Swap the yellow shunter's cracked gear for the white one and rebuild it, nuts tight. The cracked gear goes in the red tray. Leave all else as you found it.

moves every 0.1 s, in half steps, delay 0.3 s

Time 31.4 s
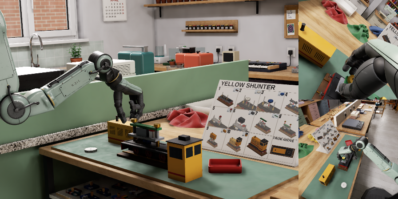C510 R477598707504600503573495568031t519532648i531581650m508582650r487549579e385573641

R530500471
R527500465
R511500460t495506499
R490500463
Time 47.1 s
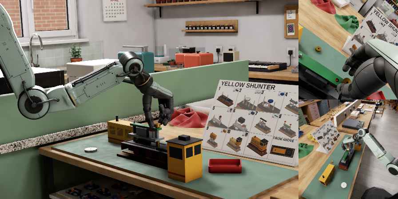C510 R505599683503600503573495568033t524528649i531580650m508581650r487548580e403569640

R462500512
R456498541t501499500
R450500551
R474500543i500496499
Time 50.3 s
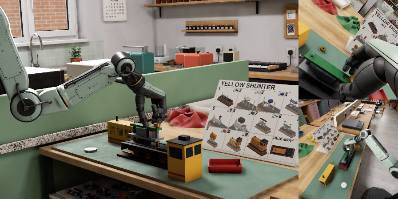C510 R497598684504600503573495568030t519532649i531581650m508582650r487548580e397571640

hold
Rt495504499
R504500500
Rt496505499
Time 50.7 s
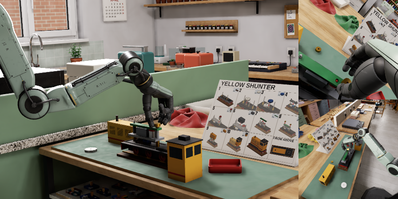C510 R504598683503600504573495568033t523528650i531580650m508581650r487548580e403569640

R511500493t495506498
R522498480t495507498
R518498467t495508498
R500500458
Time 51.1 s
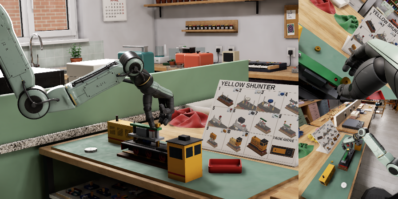C510 R504598683503600504573495568034t522528649i531580650m508581650r487548580e403569640

R478502475t501501500
R461500514t503498501
R456498541t503497501
R451500550
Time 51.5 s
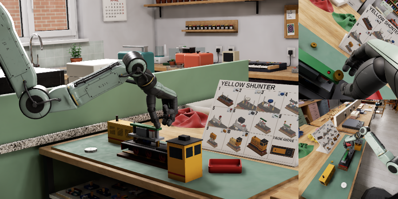C510 R507598676504600504573495568027t516535648i531580650m508581650r487548580e404569638

R474500543i500496499
R510502530i500499499
R537498509
R539500486i500501500
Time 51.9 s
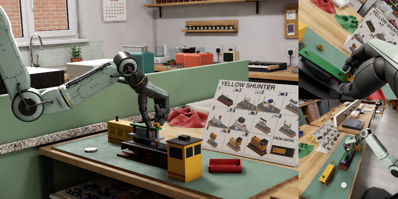C510 R499598682504600504574494567031t519533648i531581650m508585651r487548580e398571639

R534500472
R530500467
R520498463t495504499
R500500458t496505499
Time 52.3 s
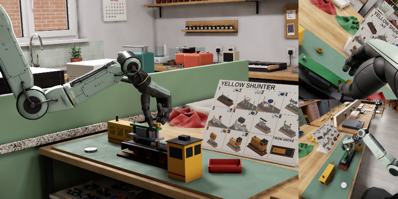C510 R503598684503600503573495568030t522531649i531580649m508581650r487548580e403569641

R480502476
R464500513t500501500
R454498540t501500500
R451500549
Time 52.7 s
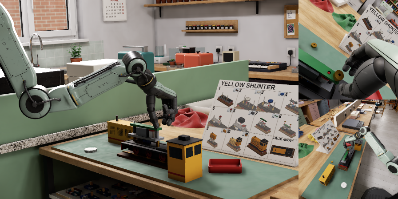C510 R507598676504600504573495568030t519531648i531581650m508581650r487548580e404569638

R474500543i500496499
R510502530i500499500
R537498509
R539500486
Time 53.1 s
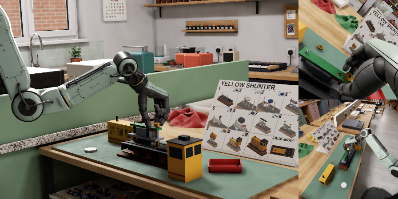C510 R499598682504600504574494567032t519532648i531581650m508585651r487548580e398571639

R534500472
R530498467
R520498463t494504500
R502500459t495505499
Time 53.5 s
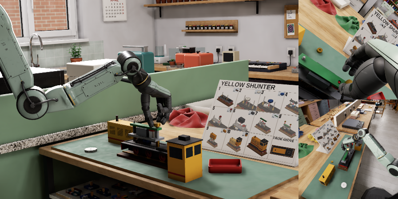C510 R503598684503600503573495568031t522531649i531580650m508581650r487548580e403569641

R479502473t499502500
R462500512
R456498541t501499500
R450500551
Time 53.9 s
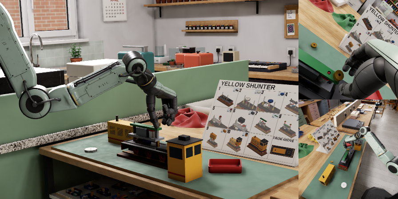C510 R507598676504600504573495568030t519532649i531580650m508581650r487548580e405569638

R474500543i500496499
R510502530i500499500
R537498509
R539500486i500501500
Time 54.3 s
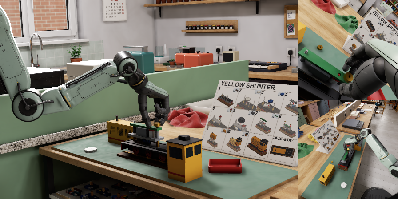C510 R499598682504600504574494567032t519532649i531581650m508585651r487548580e398571639

R534500472
R530500467
R520498463t496505499
R500500458t497506499
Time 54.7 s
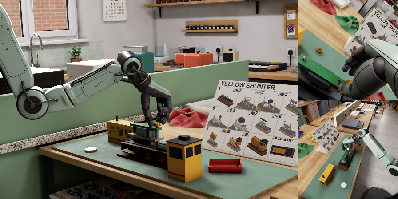C510 R503598684503600503573495568031t521530649i531580650m508581650r487548580e403569641

R478502475t499502500
R461500514
R456498541t501499500
R452500551i500495500
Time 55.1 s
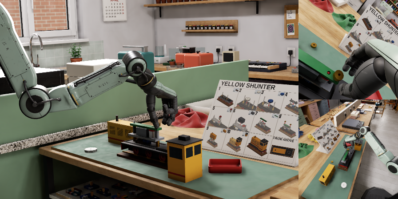C510 R507598676504600504573495568030t519532648i531581650m508581650r487548580e405569638

R474500543
R510502530i500499500
R537498509
R539500486
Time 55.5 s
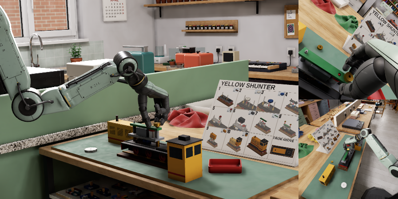C510 R499598682504600504574494567032t519532648i531581650m508585651r487548580e398571639

R534500472
R530500467
R520498463t494504500
R500500458t495506499
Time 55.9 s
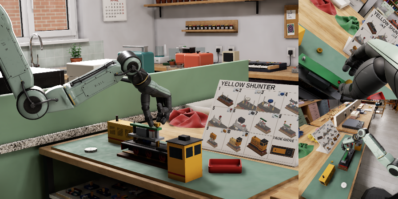C510 R503598684503600503573495568031t522531649i531580650m508581650r487548580e403569641

R478502475t499502500
R462500512
R456498541
R450500551
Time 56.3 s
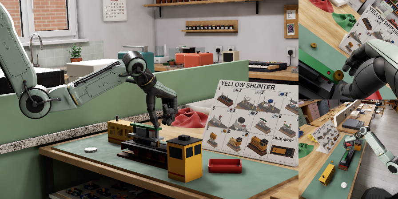C510 R507598676504600504573495568030t519532649i531580650m508581650r487548580e405569638

R474500543i500496499
R510502530i500499500
R537498509
R539500486
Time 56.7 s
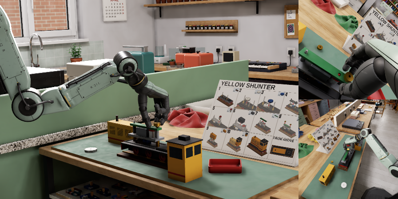C510 R499598682504600504574494567032t519532649i531581650m508585651r487548580e398571639

R533500473
R530500467
R520498463t496504499
R500500458t498505499
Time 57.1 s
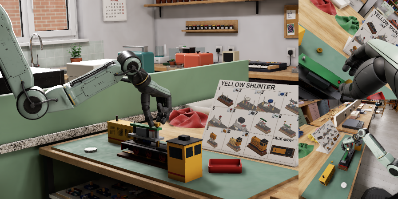C510 R503598684503600503573495568031t522531649i531580650m508581650r487548580e403569641

R478502475t500501500
R461500514
R456498541
R453502549
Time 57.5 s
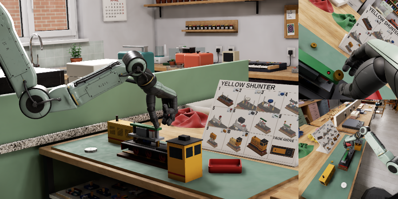C510 R507598676504600504573495568030t519532649i531580650m508581650r487548580e405569638

R475500541i499497499
R511502528
R539498510i500501500
R539500486
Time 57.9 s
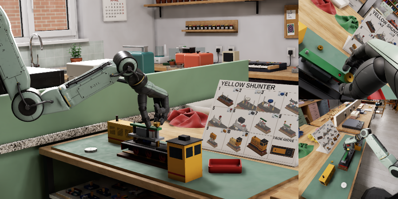C510 R499598682504600504573494568032t519532649i531581650m508585651r487548580e398571639

R527500479
hold
hold
Rt498505499
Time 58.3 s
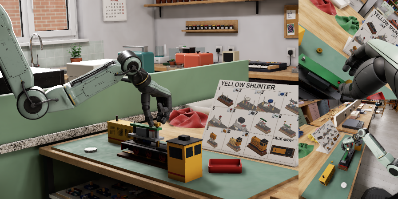C510 R503598684503600503573495568032t521530649i531581650m508581650r487548580e403569641

Rt499506499
R498500496t499505499i500497500m500496500
R488500488500498500500t500504499i500493500m500493500
R486500489500496500500i500490500m500490500
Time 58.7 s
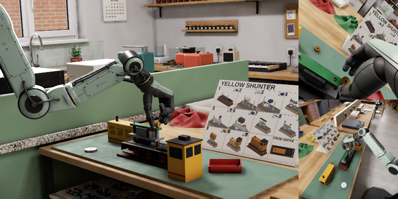C510 R504598683503600503573495568034t520528649i531581650m508581650r487548580e404569640

R491500495500496500500i500495500m500494500
Ri500495500m500498500
R498502499500498500500t500503499i499499499m500498498
R498502499500480500500t500507499i499497499m500496498r500500498
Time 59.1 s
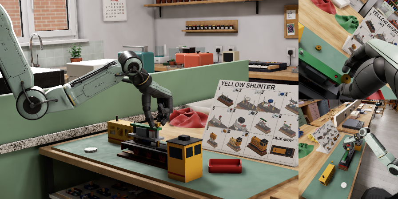C510 R503598681504600504572495569024t520531649i531575650m508574650r487548580e402570639

R498502499500452500500t501511498i499496498m499494497r500500496
R501500498499434502500t501510498i499495498m499493497
R501500498499424502500t501509498i499494498m499492497r500500496
R503500499500416500500r500500497
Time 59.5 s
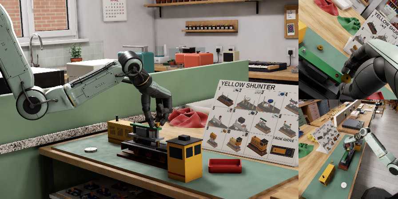C510 R503598681504600504567495574020t520534648i530572650m508574650r487548579e403569639

R501496498502432501500t500509498m500493498r500500497
R501490498501468503500r500501497
R501484498r500501497
R500480500500502500500t499508498i500496499m500495498r500501497
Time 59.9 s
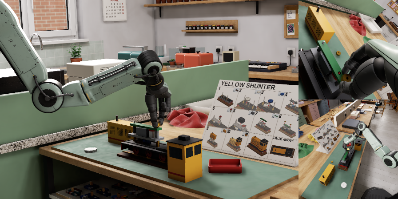C510 R503598681502600505518495598016t521536648i530571649m507572649r487548574e418563639

R507474507500508500500t498506499i500497500m500496499r500501497
R519466519500514500500r500501497
R537472535500522500500r500501498
R556488551500530500500i499498499r500502499
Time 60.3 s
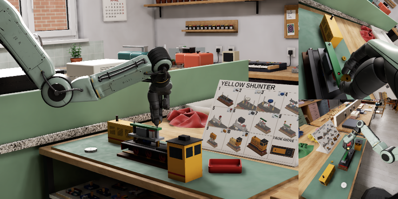C510 R503595680500600505504495600016t521536648i530571649m508571650r487549571e423560639

R565510559500532500500t500508498m500495498
R565530559501534498500t500509498i499497499
R557550552501534498500t500510497m500494497
R550564545501534498500t500511497
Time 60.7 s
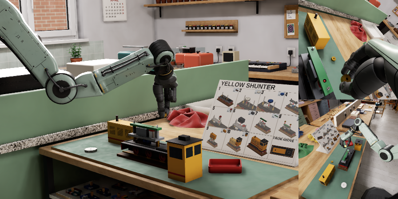C510 R511590688500600505520495598017t519535649i531570650m508572650r487551568e427557642

R541574537500534496500i500496499
R531582531500534496500t500510497
R520588522500534496500
R513590513500534496500
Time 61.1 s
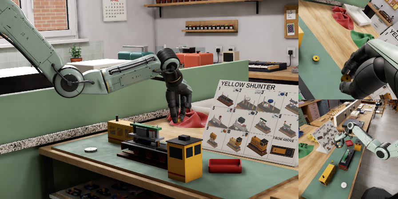C510 R524600699500600505544496590016t519536648i530571650m508572650r487552568e431554648

R507582507499528497500
R502566504499520497500
R500548500500512496500
R498532499499506497500
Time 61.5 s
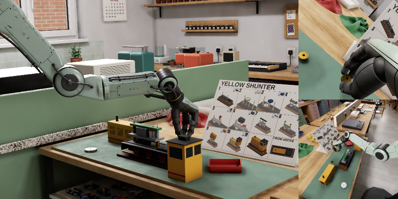C510 R529619704502600504566496575016t520536648i531570650m508572650r487552568e430554651

R498518499
hold
Rt500508498
R500504500t500507498i499497499m500495498r500500499
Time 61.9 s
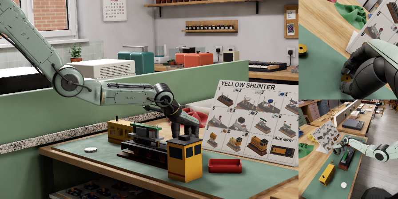C510 R530630704503600503573495568016t520536648i531570650m508572650r487552568e429554652

Rt500508498m500494498
Rt500510497i499496498
Rt500505499i499498499m500497499
R500506500t500500501i501500500m499500500r500500501
Rt500499500i500501500m500501500
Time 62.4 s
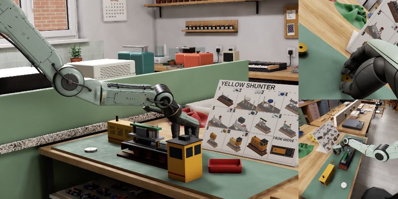C510 R530630705504600503573495568016t520536648i531570650m508572650r487552567e429554653

Rt500499500i500501500
R498504499t500499500i500501500m500501500
Rt500498500i500501500
R498502499t500494500i500505500m500505499
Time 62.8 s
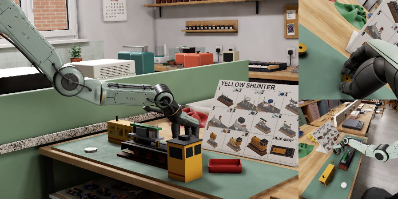C510 R530630705504600503573495568018t520536648i531571650m508573651r487552568e430554653

R498500499t500488500i500514500m500512499r500498505
R498490499t500482501i500516500m500515499r500497508
R498474499t500479500i500514500m500513500r500497508
R498450499t500487500i500511500m500511500r500499506
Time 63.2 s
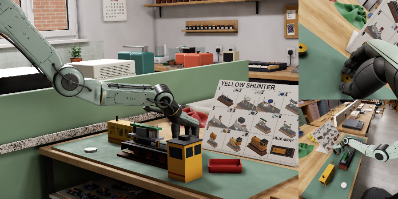C510 R530630705504600503573495568020t520535648i531573650m508575650r487552568e429554653

R496422500497500498500t500495500i500507500m500507500r500499504
R487404499495500497500t500501500r500500503
R477398495494500499500t500503500
R464406490493500500500t500503500
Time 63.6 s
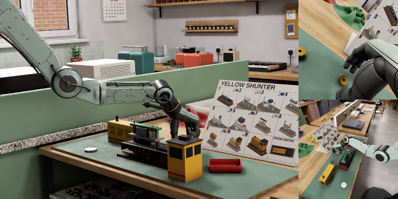C510 R529624704504600503573495568059t520514648i531591650m508591650r487549576e427556652

R450416486493500500500
R434432481494500499500
R417452475492500498500
R403476471491500499500
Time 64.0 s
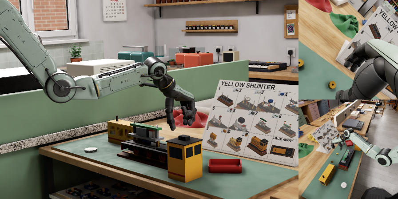C510 R525603703507600499573496568061t520515648i531595650m508595650r487549579e422559651

R401500470493500500500
R411518473493500500500
R434526481
R461522488496500502500
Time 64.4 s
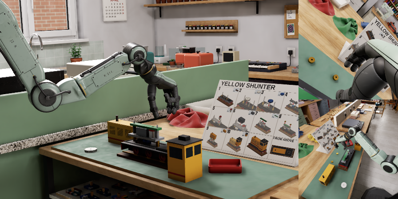C510 R508592697509599494573497568060t520516648i531595650m508596650r487549579e408566648

R483512494
R496504500
hold
hold
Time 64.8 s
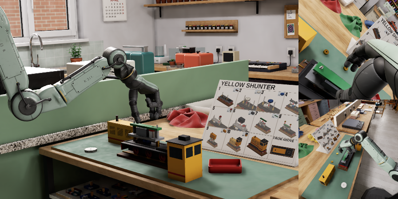C510 R493596692510599490573499568060t520516648i531595650m508596650r487549579e395571643

R500516500t500501500
R500534500t500505500i499498500m500498500r500500499
R500552500t500501500i500499500m500499500r500500501
R500562500t500504500i500498500m500498500r500499500
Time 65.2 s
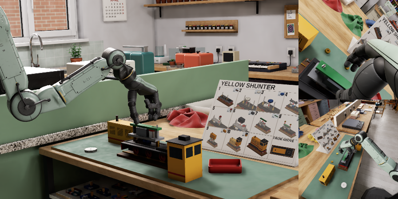C510 R492597692509599490573500568060t520516648i531595650m508596650r487549579e394571643

R500554500t500499500i500501500m501500500r500500501
R500538500
R498520499i500501500m500501500
hold
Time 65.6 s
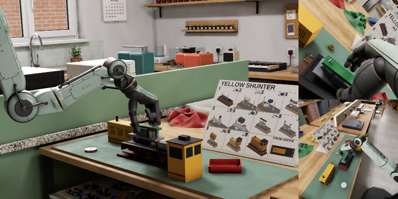C510 R492607692509599490573500568056t520519648i531594650m508594650r487548580e392572642

hold
hold
Rt500502500i500498500m500499500
Rt500505500i500495500m500495500
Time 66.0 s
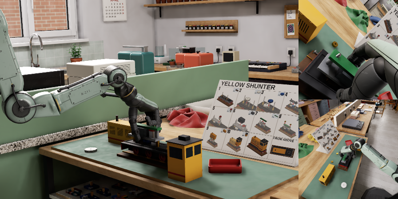C510 R492612692509599490573500568057t520518648i531595650m508595650r487549580e390572642

Rt500509500i500492500m500492500
Rt500511500i500490500m500489500
Rt500510500i500489500m500489500
Rt500501500i500499500m500499500
Rt501512498i499495499m500495498r500500497
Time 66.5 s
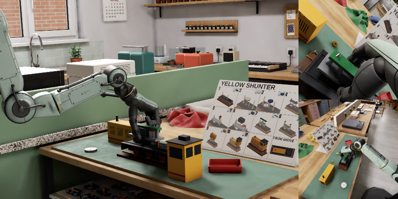C510 R492612692509599490573500568046t520524648i531589650m508589650r487549580e390572642

Rt502524494i498491497m500491496r500500496
R500498500t502527493i498488497m499489496
R500484500t502528492i498485496m499486495r500500496
R502468501i499485497
R502456501r500500497
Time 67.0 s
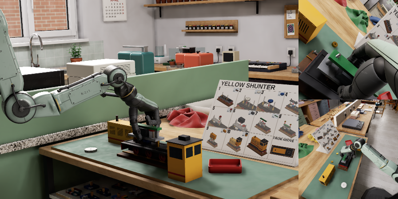C510 R492612692509599490573500568041t520526649i531586650m508586650r487549578e390572642

R500448500m500486496r500501497
R500448500
R500450500r500501497
R500452500
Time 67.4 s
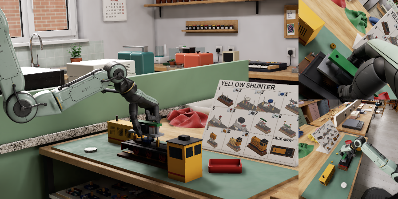C510 R492607692509599490573500568040t520527648i531586650m508586649r487549574e391572642

R504452505r500501497
R517462518
R534474533
R552498549r500501499
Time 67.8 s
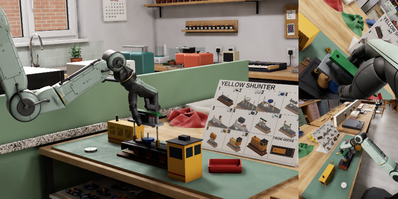C510 R492597692509599490573500568040t520527648i531586650m508586650r487550570e394572643

R567522560
R567544563
R561556557
R552568549
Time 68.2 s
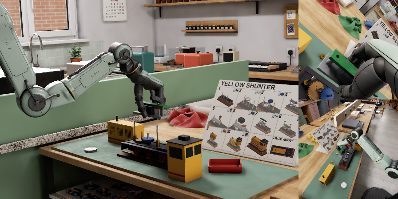C510 R500593699509599490573500568040t520527648i531586650m508586650r487551568e403568648

R545576542
R530584531
R519584519
R508568510
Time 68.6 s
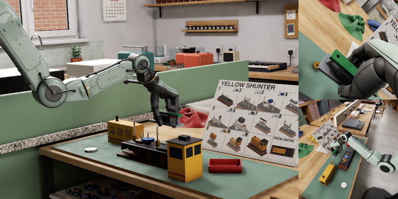C510 R514606712508599489573502568040t520527648i531586650m508586650r487552568e414562655

R501546503
R498528499
R498516496
R498504499
